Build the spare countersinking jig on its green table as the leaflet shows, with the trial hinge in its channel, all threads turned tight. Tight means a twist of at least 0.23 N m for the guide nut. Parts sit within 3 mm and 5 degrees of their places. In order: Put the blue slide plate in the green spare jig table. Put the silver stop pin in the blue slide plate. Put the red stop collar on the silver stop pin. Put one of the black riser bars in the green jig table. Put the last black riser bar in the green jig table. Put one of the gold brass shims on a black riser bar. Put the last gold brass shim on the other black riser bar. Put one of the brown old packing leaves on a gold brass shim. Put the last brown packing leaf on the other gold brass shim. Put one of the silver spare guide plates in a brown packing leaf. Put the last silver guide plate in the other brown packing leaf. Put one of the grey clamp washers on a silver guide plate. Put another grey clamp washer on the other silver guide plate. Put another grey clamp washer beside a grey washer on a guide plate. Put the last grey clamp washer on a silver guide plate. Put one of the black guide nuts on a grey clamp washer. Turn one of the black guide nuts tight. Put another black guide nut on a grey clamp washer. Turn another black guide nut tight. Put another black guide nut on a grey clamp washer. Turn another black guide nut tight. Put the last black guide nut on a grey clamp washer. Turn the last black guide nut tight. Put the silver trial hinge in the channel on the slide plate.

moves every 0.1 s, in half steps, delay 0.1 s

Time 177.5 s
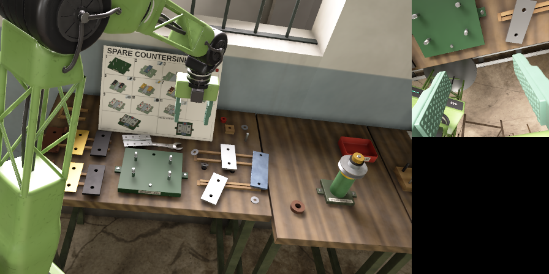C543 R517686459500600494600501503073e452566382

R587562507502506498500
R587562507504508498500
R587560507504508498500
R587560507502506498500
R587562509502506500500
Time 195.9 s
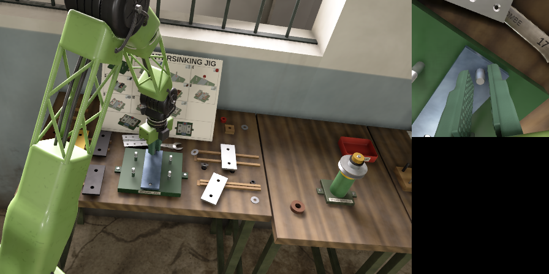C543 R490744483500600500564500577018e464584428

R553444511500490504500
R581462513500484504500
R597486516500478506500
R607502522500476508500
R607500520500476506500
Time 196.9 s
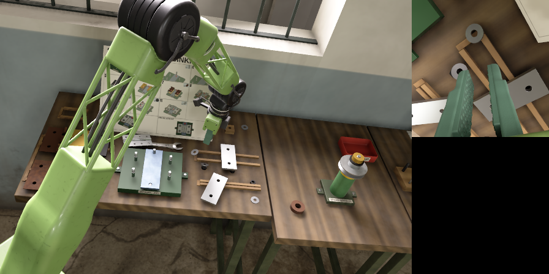C543 R537735492489599500533504594018e488592426

R600500532502478506500
R589500553504476506500
R573502576504476508500
R545502594504478508500
R522502605504478506500
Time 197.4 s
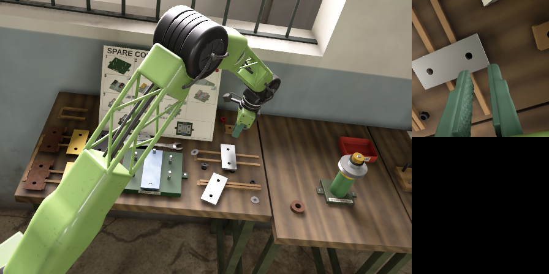C543 R561735506482598499511503599018e505606435

R504500612504482504500
R498502612504488504500
R498502606
R499502594502498500500
R498502572
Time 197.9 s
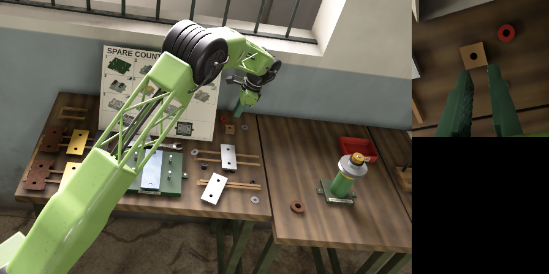C543 R562735535479598499500501600018e510622452

R499500544
R499500522
hold
hold
hold
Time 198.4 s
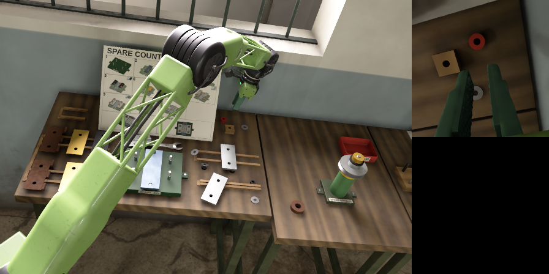C543 R561735543479598500499500600018e510629459

R492514500500500500516
R484532499
R474550500
R470560498
R474558500
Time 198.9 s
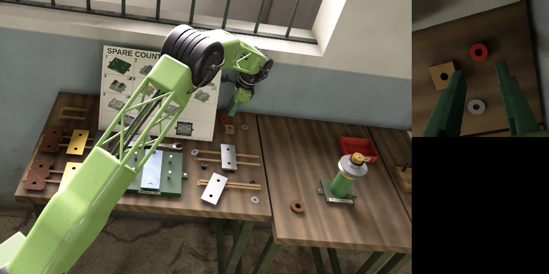C543 R557742543479598500499500600034e509629460

R482550501
R490536501
R494526500
R496514500
hold
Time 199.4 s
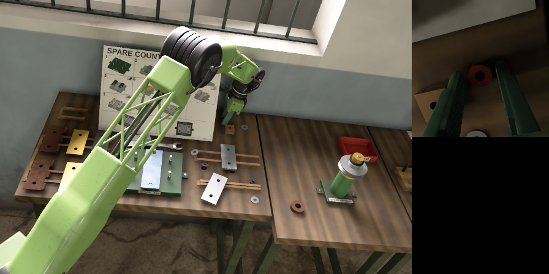C543 R554753543479598500499500600034e509632463

hold
R500502500500500500476
hold
hold
hold
hold
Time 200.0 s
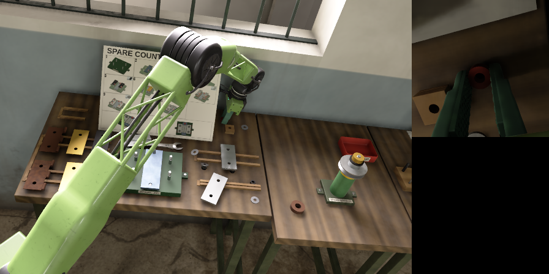C543 R554753543480598500499500600022e508632463

hold
R500488500
R502470500
R504444498
R506420494
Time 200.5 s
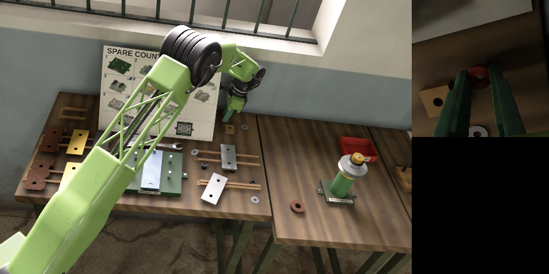C543 R554749543480598500499500600021e508631462

R510420473
R519442439
R527470410
R528486396
R510496395
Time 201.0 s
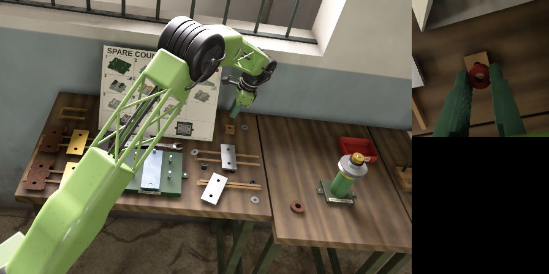C543 R559734529480598500500500600021e507620451

R482500399
R449498413
R422498432
R405500449
R399500458
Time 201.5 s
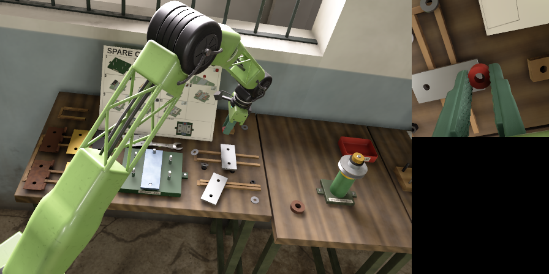C543 R548734506480598500500500600021e502605436

R398500460
R398498462
R398498462
R398498462
R396498462
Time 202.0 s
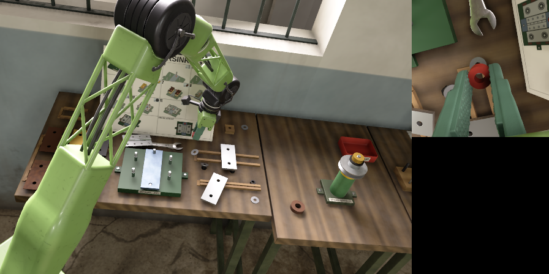C543 R521734495480598500499500600021e486592429

R396498462
R402500464
R410500467
R426500472
R447498479
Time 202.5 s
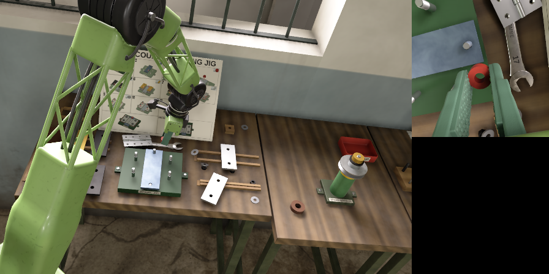C543 R493734484480598500500500600021e469583422

R471500490
R488500497
hold
hold
hold
R502512500
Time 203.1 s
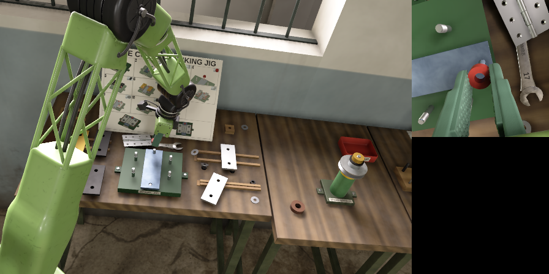C543 R489734483480598500499500600021e467582421

R502524500
R502530500
R502526500
R502520500
R500514500
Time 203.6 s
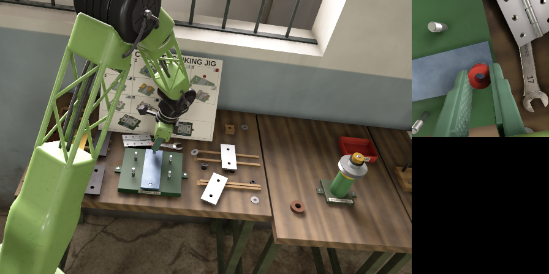C543 R490740483479598500499500600021e469584424

R500508500
R500506500
R500506500
R500506500
hold
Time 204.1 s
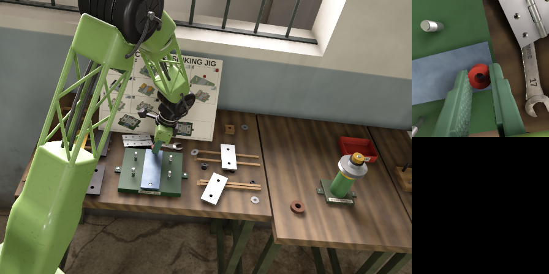C543 R490742483479598500499500600021e470585426

hold
R498504498
R498502498
hold
R502502498
hold
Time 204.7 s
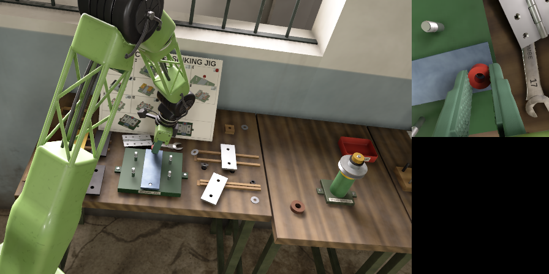C543 R490742483479598500499500600021e470585426

R502502500
R500502502
hold
R498504502
R498504500
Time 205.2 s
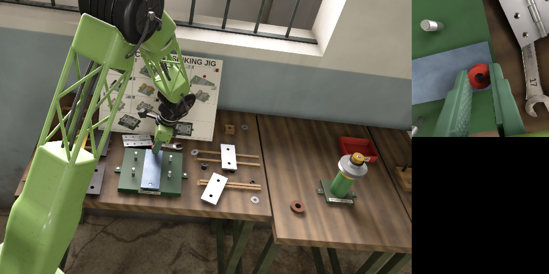C543 R490742483479598500499500600021e470585426

R500504498
hold
hold
hold
R498504502
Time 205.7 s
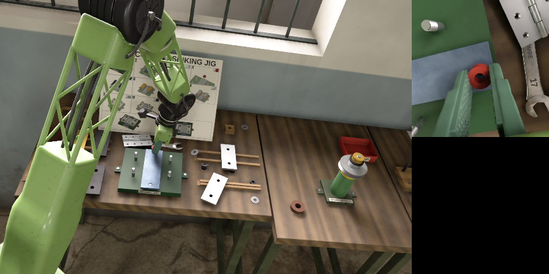C543 R490742483479598500499500600021e470585426

R498502502
R498502500
R498502498
R500502496
R504502498
